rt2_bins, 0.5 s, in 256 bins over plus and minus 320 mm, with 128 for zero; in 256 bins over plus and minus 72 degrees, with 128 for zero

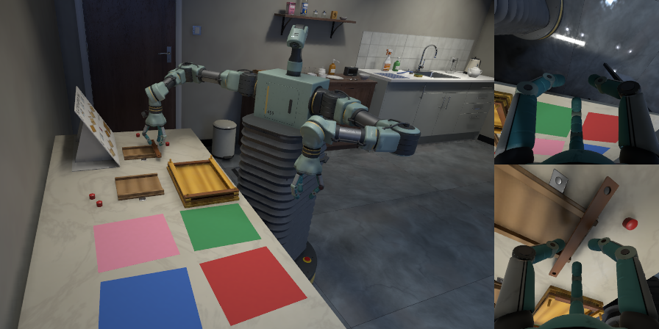R 359 -517 59, 0 0 -100, -87 49 0, 42, tips 0 -29 146, 25 14 147, -25 15 146. L 380 296 118, 0 0 -100, -26 97 0, 42, tips 0 29 147, 25 -15 147, -25 -14 147. Base. Camera 1347 702 693, -75 -51 -43, -59 80 9

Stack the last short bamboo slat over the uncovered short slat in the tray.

0 128 128 125 128 128 128 180 128 128 128 128 128 128 128 128 128 128 128 128 128 128 128 180 128 128 128 128 128 128 128 128 128 128 128 128
